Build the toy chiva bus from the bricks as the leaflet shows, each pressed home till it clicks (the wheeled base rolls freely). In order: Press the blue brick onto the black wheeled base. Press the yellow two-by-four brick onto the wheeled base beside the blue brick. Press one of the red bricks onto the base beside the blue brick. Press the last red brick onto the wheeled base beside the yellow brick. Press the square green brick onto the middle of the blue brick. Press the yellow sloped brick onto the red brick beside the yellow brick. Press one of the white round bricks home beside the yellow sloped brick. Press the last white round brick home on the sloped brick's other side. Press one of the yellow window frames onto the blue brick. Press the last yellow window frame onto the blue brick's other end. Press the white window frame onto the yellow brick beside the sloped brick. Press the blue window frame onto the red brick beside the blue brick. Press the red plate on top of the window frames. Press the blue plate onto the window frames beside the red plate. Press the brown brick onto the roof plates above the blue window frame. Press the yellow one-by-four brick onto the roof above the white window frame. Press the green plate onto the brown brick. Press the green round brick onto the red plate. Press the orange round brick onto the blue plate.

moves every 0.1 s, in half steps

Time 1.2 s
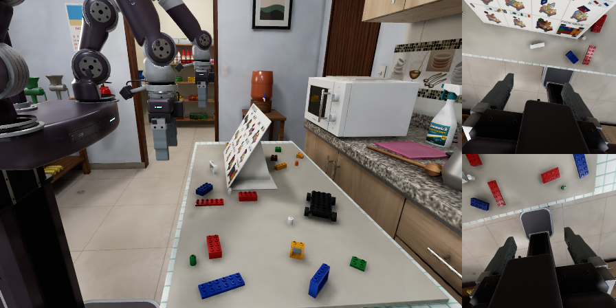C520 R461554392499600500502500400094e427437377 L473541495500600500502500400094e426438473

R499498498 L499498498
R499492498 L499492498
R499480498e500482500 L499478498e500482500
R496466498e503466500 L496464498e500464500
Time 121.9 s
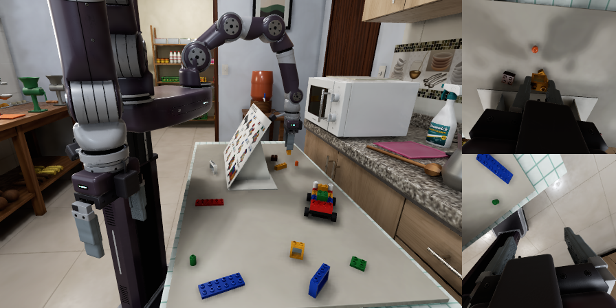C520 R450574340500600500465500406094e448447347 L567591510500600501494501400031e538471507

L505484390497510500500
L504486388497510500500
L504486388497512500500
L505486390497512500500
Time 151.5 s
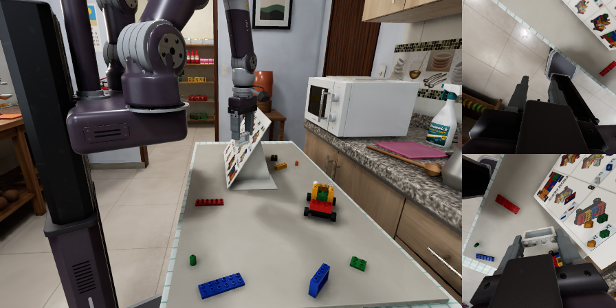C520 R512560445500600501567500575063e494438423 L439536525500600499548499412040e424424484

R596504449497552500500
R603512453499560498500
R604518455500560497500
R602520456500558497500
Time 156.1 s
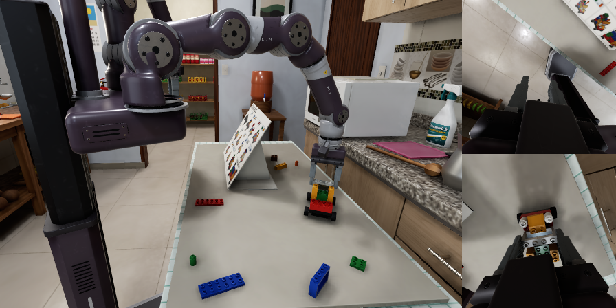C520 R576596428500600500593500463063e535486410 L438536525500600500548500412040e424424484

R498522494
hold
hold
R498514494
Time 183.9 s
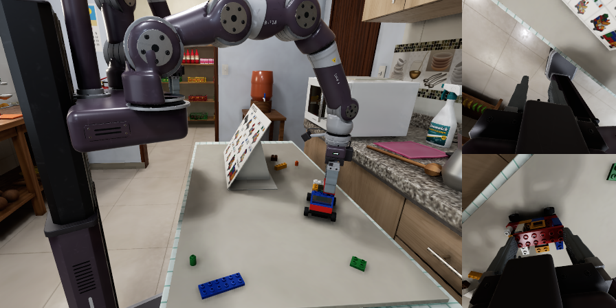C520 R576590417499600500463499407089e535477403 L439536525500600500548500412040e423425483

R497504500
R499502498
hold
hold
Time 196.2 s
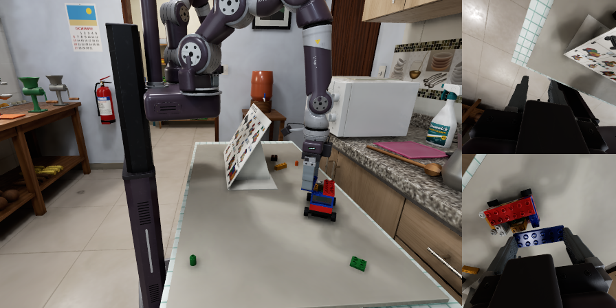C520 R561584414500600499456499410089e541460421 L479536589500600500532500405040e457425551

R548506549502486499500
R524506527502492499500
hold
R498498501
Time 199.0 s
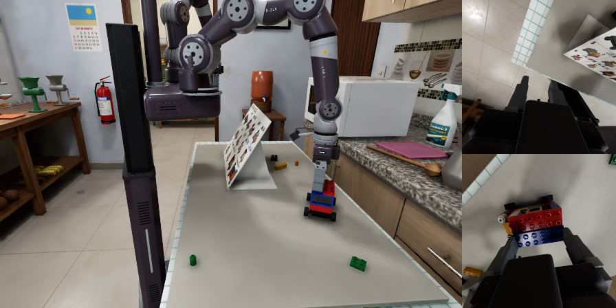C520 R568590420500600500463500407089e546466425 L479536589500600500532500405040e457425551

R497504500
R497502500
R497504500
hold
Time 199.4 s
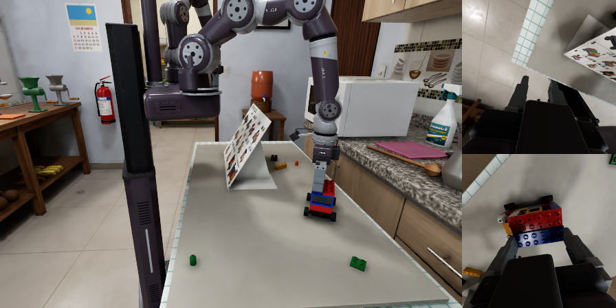C520 R568590420500600500462500407089e546466425 L479536589500600500532500405040e457425551

hold
hold
hold
hold
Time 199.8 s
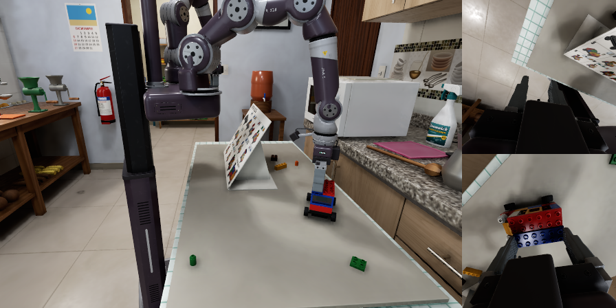C520 R568590420500600500463500407089e546466425 L479536589500600500532500405040e457425551

R497498500
R497494500
R498492501
hold
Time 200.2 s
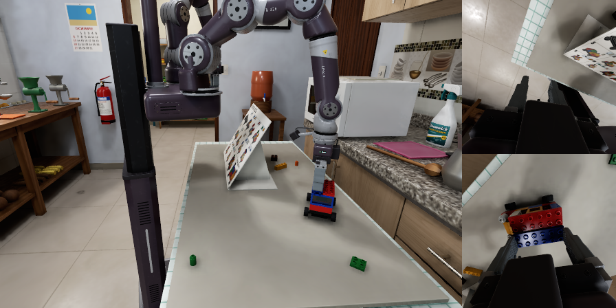C520 R568589420500600500463500407089e546466425 L480536589500600500532500405040e457425551

hold
hold
R499498498
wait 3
R497500500
R499502498
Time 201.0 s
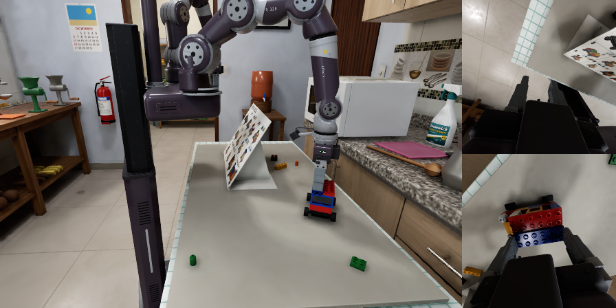C520 R568589420500600500463500407089e546466425 L479536589500600500532500405040e457425551

R499502498
R499502498
R497504500
hold
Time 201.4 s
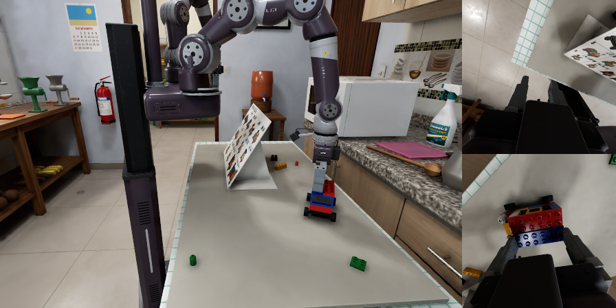C520 R568590420500600500462500407089e546466425 L479536589500600500532500405040e457425551

R497504500
hold
hold
hold
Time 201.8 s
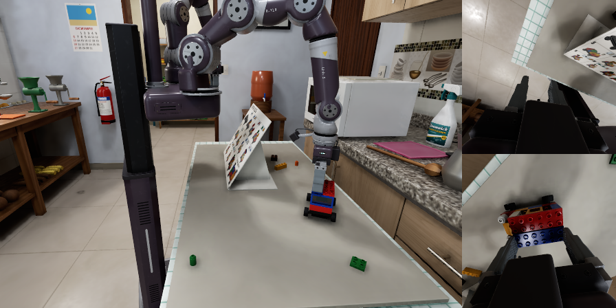C520 R568590420500600500462500407089e546466425 L479536589500600500532500405040e457425551

R500506500
R500512500
R499518498
R499524498
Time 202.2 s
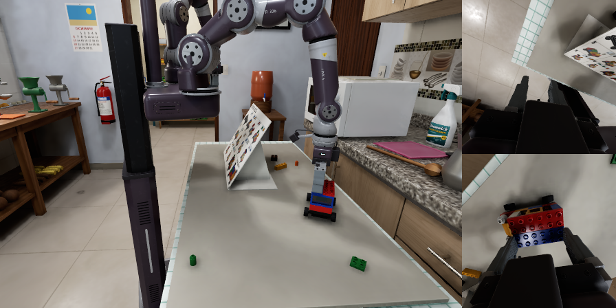C520 R568591420500600500463500407089e546467425 L479536589500600500532500405040e457425551

R499524498501500502500
R499528498
hold
R499528498
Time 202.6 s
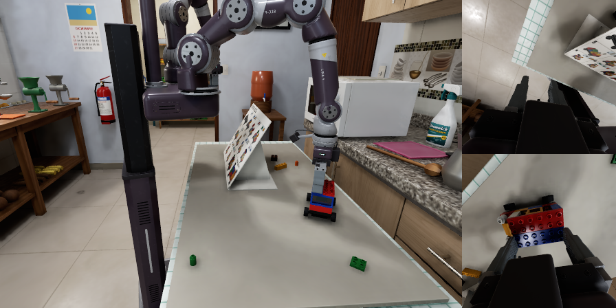C520 R568591420500600500463500407089e547468425 L478536589500600499532499405040e457425551

hold
hold
hold
hold
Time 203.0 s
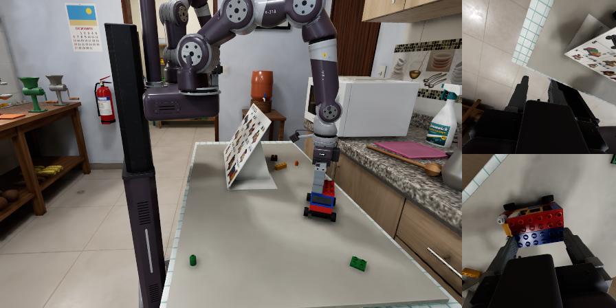C520 R568591420500600500463500407089e547468425 L478536589500600499532499405040e457425551

hold
hold
hold
hold
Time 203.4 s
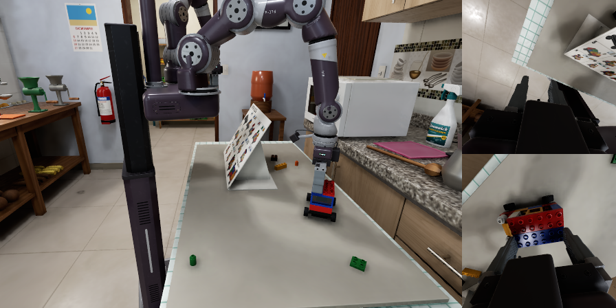C520 R568591420500600500463500407089e547468425 L478536589500600499532499405040e457425551

hold
hold
hold
hold
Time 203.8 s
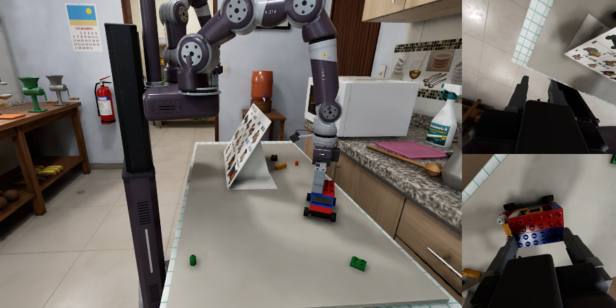C520 R568591420500600500463500407089e547468425 L479536589500600499532499405040e457425551

hold
hold
hold
hold
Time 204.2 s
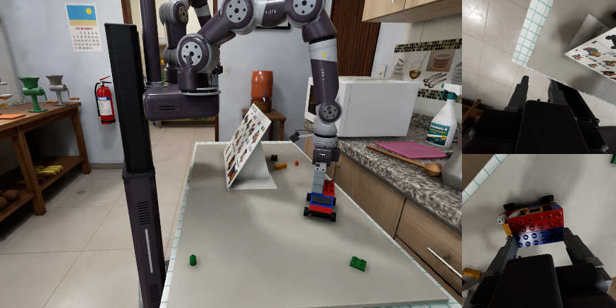C520 R568591420500600500463500407089e547468425 L479536589500600499532499405040e457425551

hold
R500516500
R500508500
R499502498
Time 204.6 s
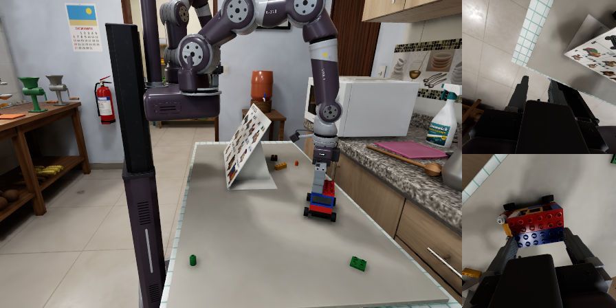C520 R568591420500600500462500407089e546468425 L479536589500600500532500405040e457425551

R499498498500500500510
hold
hold
hold
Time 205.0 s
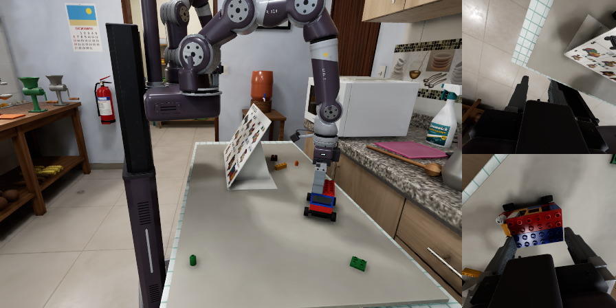C520 R568591420499600500462500407094e546467425 L479536589500600500532500405040e457425551

hold
hold
R499474511500504500500
R499454527500508500500
R501466562500520500500
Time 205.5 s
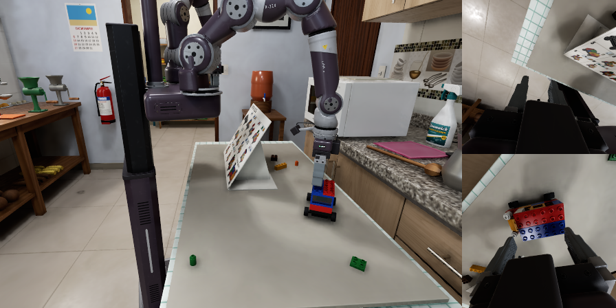C520 R569585424500600500458500409094e545463427 L479536589500600500532500405040e457425551

R504490597500532500460
R506502614500538500460
R507504615502540499462
R506506614502538499500
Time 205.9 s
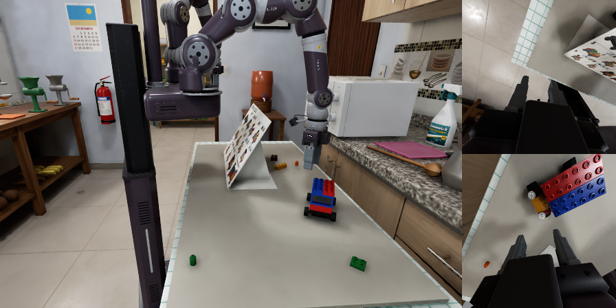C520 R570585447500600499435499424054e546462444 L480536589500600500532500405040e457425551

R503506614503538500500
R500506613503538500500
R499508615502540499500
R496512615502540499500
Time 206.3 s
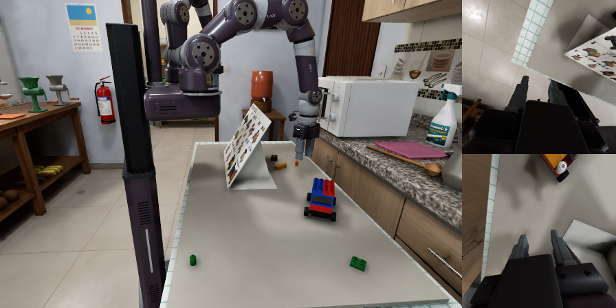C520 R570587471500600499416499446045e545465461 L479536589500600500532500405040e457425551

R488514614503540500500
R483518612504540499500
R479520611504540499500
R474522610503538500500
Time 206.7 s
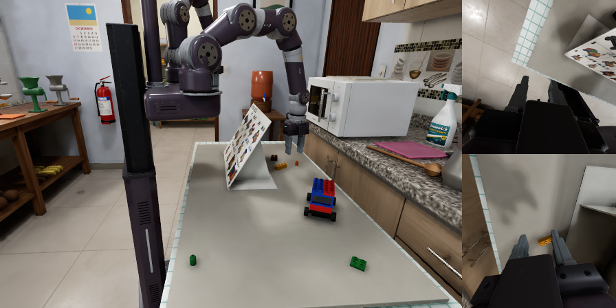C520 R566591495500600499404500473045e541470477 L479536589500600500532500405040e457425551

R470524608502538499500
R468526607502538499500
R468524607503538500500
R468524604503538500500
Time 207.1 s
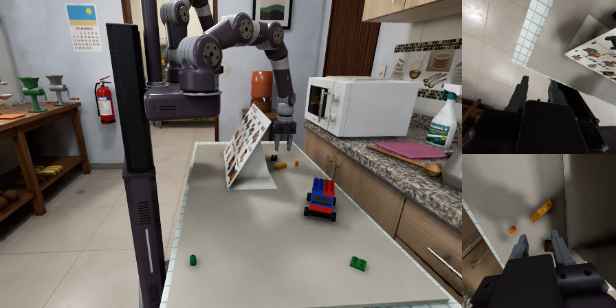C520 R560596518500600499400500501045e534478492 L479536589500600500532500405040e457425551

R469524601503538500500
R474520583503532500500
R480514562503524500500
R489508533
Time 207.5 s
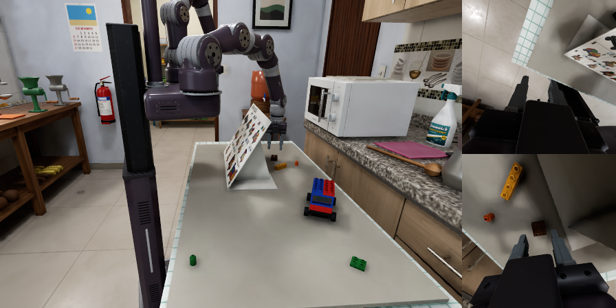C520 R555600533500600499402500521045e528487501 L479536589500600500532500405040e457425550

R496502511
hold
hold
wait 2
R500498497
